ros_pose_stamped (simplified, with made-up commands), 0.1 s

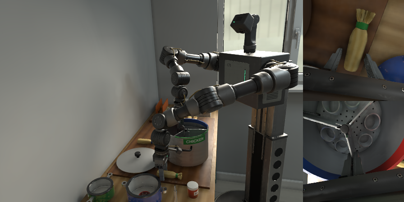R 460 -51 172, 0 0 -100, 100 -1 0, 2. L 647 149 26, 0 0 -100, 54 84 0, 56. Base. Camera 887 1012 709, -23 -92 -31, -96 26 -9
right_pose: {position: {x: 0.4599, y: -0.0509, z: 0.1724}, orientation: {x: -0.710, y: -0.704, z: 0.001, w: 0.002}}
right_gripper: {position: 0.0023}
left_pose: {position: {x: 0.6470, y: 0.1489, z: 0.0263}, orientation: {x: -0.283, y: -0.959, z: 0.000, w: 0.000}}
left_gripper: {position: 0.0558}
base: {forward: 0.0000, left: 0.0000, turn_left: 0.000}

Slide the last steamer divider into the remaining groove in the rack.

right_pose: {position: {x: 0.4594, y: -0.0516, z: 0.1673}, orientation: {x: -0.710, y: -0.704, z: 0.001, w: 0.001}}
right_gripper: {position: 0.0000}
left_pose: {position: {x: 0.6470, y: 0.1487, z: 0.0265}, orientation: {x: -0.283, y: -0.959, z: 0.000, w: 0.000}}
